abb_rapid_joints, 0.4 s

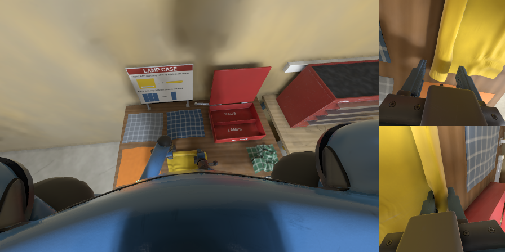R joints -51 -27 95 -48 -48 -12, 332 -99 28, 71 0 -71, 71 0 71, 23. L joints -24 -11 101 1 -90 -66, 336 99 53, -1 -1 -100, -100 -1 1, 58. Torso joints 834. Base. Head -6 63. Camera 93 -7 920, 45 -5 -89, -10 -99 0
T_ROB_R: MoveAbsJ [-51.0,-27.0,95.4,-48.0,-47.6,-12.2], vmax, fine, tool0;
T_ROB_R: g_MoveTo 23.2;
T_ROB_L: MoveAbsJ [-23.8,-11.3,100.9,0.8,-90.0,-65.8], vmax, fine, tool0;
T_ROB_L: g_MoveTo 58.3;
Set_torso [834.1];
Set_base [0.0,0.0,0.0];
Set_head [-5.8,62.9];

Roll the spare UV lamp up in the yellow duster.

T_ROB_R: MoveAbsJ [-50.9,-27.1,95.4,-48.0,-47.5,-12.1], vmax, fine, tool0;
T_ROB_R: g_MoveTo 18.8;
T_ROB_L: MoveAbsJ [-19.0,-0.2,87.5,6.3,-104.3,-69.9], vmax, fine, tool0;
Set_base [-0.1,0.0,0.0];
